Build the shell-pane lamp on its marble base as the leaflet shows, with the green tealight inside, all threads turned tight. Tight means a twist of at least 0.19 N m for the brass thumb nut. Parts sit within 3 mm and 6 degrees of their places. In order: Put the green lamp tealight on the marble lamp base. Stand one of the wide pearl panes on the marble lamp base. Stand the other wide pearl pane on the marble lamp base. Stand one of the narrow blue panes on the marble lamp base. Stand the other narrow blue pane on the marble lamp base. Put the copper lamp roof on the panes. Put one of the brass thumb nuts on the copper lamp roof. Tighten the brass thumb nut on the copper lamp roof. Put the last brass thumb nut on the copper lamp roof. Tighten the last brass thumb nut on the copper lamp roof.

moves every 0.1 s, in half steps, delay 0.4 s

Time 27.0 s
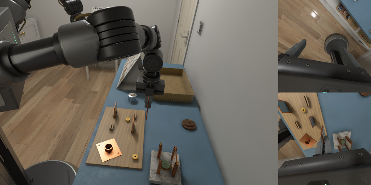C534 R517615393500600500600500490003e489526341 L415611513500600500539500408110e371500530

R533522403498502499500
R524530430
R515534460
R508530484
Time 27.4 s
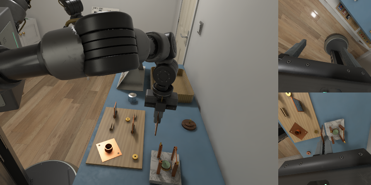C534 R526614367500600501599500488003e488526324 L415611513500600500539500408110e371500530

R500522496
R499510502
hold
hold
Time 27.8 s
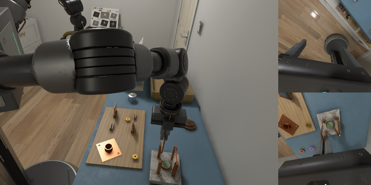C534 R531621354500600500599500487003e487530315 L415611513500600500539500408110e371500530

hold
R498512499
R498522499
R498526499
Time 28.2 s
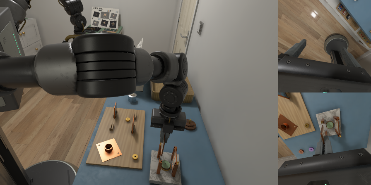C534 R531623354500600500599500487003e488532315 L415611513500600500539500408110e372500530

R500522500
R500520500
R500516500
R500514500
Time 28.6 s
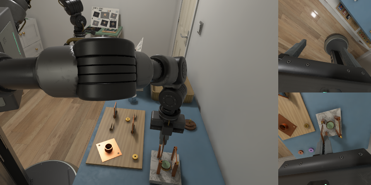C534 R530626353500600500599500487003e488533315 L415611513500600500539500408110e372500530

R500512500
hold
hold
hold
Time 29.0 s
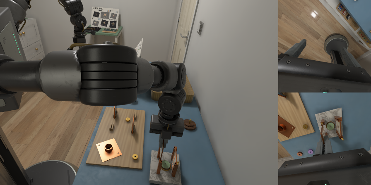C534 R531630353500600500599500487003e489536315 L415611513500600500539500408110e372500530

R500518500
R500538500e506534501
R500554500e507550500
R500560500
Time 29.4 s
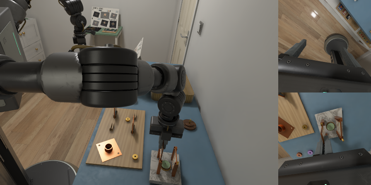C534 R531631353500600500599500487003e489537315 L415611513500600500539500408110e372500530

R498558499
R500548500
R498534499
R500518500
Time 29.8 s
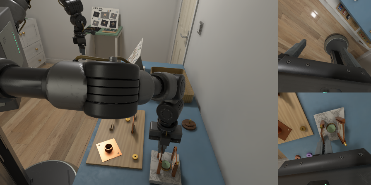C534 R531640354500600500599500487003e490543315 L415611513500600500539500408110e372500530

R500508500
hold
hold
R498502499499502502513
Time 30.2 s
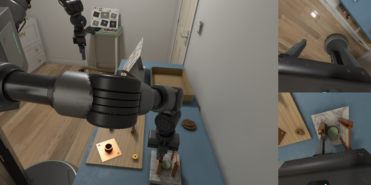C534 R531649353500600500599500487003e491550317 L415611513500600500539500408110e372500530

hold
R498502499500500500500
R500500500
R500488500
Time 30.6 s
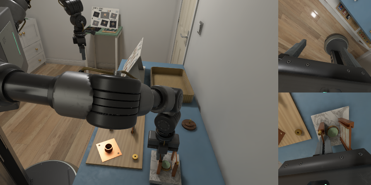C534 R531649354501600500599499487003e491550317 L415611513500600500539500408110e372500530

R500470500
R499446502
R497420505
R486412522
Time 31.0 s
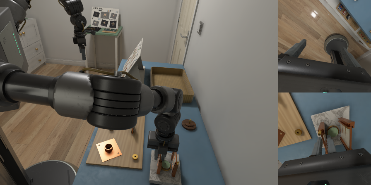C534 R530650353500600500599500487016e491550317 L415611513500600500539500408110e372500530

R471420551499498502500
R459444575499496502508
R451468592
R447488599500498500500
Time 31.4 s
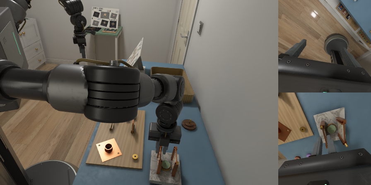C534 R530637354501600500599499487016e490544315 L415611513500600500539500408110e372500530

R447502599500496500500e507498565
R445512598e506502571
R447520599501496503500e504510578
R450532594e502520577
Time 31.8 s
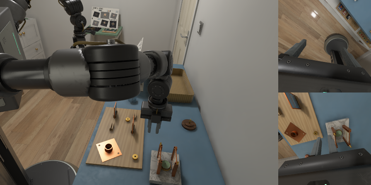C534 R521626371501600500599499489024e490537321 L415611513500600500539500408110e372500530

R454544587500496500500
R463552569
R478550540
R491538515
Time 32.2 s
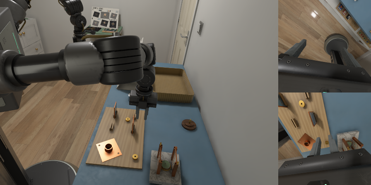C534 R510629392500600500600500491024e491537336 L415611513500600500539500408110e372500530

R496518502
hold
hold
hold
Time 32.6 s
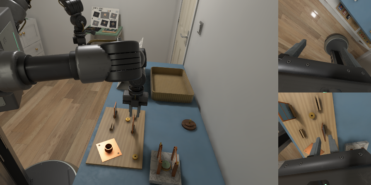C534 R503640404500600499600500493024e491544350 L415611513500600500539500408110e372500530

R500516500
R500534500
R498546499502498501500
R498546499
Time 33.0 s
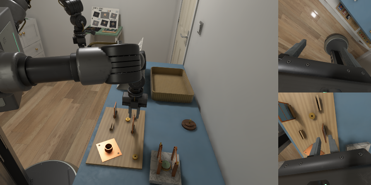C534 R503641404500600500600500493024e491546350 L415611513500600500539500408110e372500530

R500538500
R499526502
R499514502
hold
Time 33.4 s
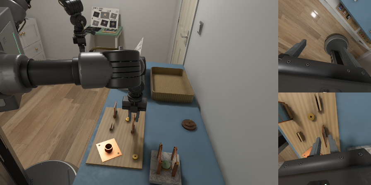C534 R503648404500600500600500494024e492550351 L415611513500600500539500408110e372500530

hold
R501498498500500500476
hold
R500500500
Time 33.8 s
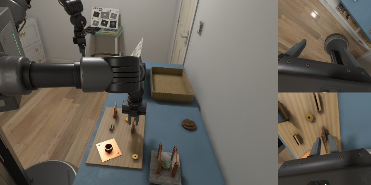C534 R503653404500600500600500494024e492554352 L415611513500600500539500408110e372500530

hold
hold
hold
hold
hold
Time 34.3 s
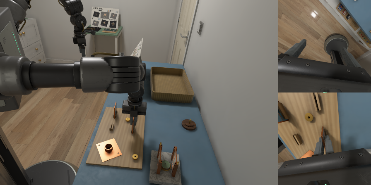C534 R503653404500600500600500494004e492554352 L415611513500600500539500408110e372500530

R500484500
R500464500
R500444500
R500434496498504499500
R511432478498516499500
R521436461500530500500
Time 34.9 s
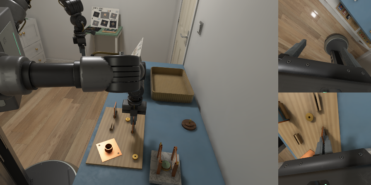C534 R503651404500600501600500494003e492554351 L415611513500600500539500408110e372500530

R534444441502544501500e502464440
R544448424500556500500e497454435
R547454416499562502500e495460436
R547456416499566502500e493470435
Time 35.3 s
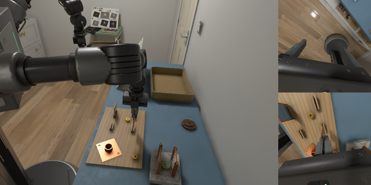C534 R504637402500600500599500486003e492545348 L415611513500600500539500408110e372500530

R549460413500568500500e491468438
R552464412500568500500e488470439
R550470411500568500500
R552472407497570501500
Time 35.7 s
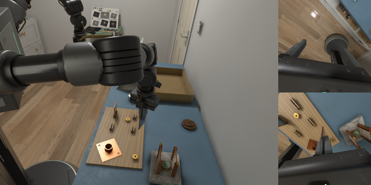C534 R513627386500600501585500447003e491537334 L415611513500600500539500408110e372500530

R551478409497570501500e490494459
R553484410498570499500e490490466
R547494419500562500500e493498473
R540504431500552500500
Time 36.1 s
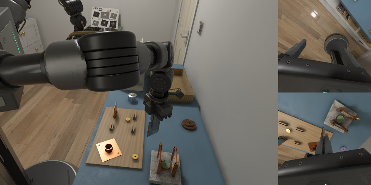C534 R524619367500600501548501412003e489532321 L415611513500600500539500408110e372500530

R526518453498536499500
R514526473498520499500
R505524491
R501518498
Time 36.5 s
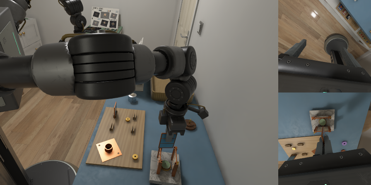C534 R534617348499600501501501400003e487531313 L415611513500600500539500408110e372500530

R499510502500500500500
hold
R500500500
hold
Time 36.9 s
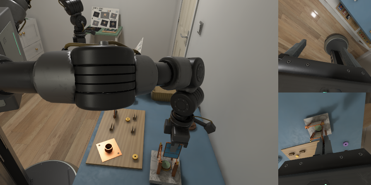C534 R537622343500600500488500401003e488535312 L415611513500600500539500408110e372500530

hold
R500510500
R497520501
R497524501
R500524500
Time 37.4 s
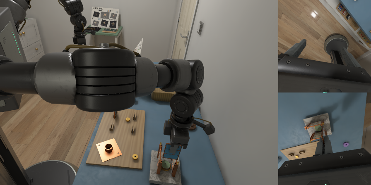C534 R537623343500600500488500401003e488535312 L415611513500600500539500408110e372500530

R501520498
R500516500
R500514500
R500512500
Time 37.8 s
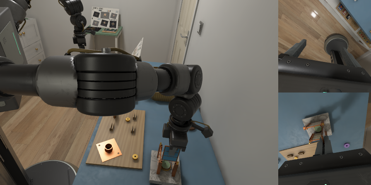C534 R537627343499600500488500401003e488537312 L415611513500600500539500408110e372500530

hold
hold
hold
hold
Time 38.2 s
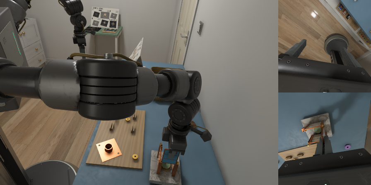C534 R537630343500600500488500401003e489540312 L415611513500600500539500408110e372500530

R499518502
R499538502
R500554500
R500560500
R498556499
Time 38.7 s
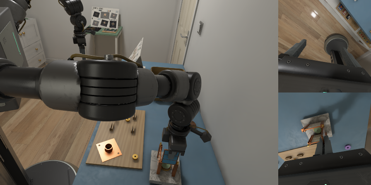C534 R537631343500600500488500401003e489540312 L415611513500600500539500408110e372500530

R498548499
R500532500
R500520500
hold
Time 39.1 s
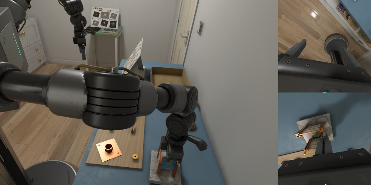C534 R537643343499600500488500401003e490547313 L415611513500600500539500408110e372500530

R500502500
hold
hold
R500502500500502500513
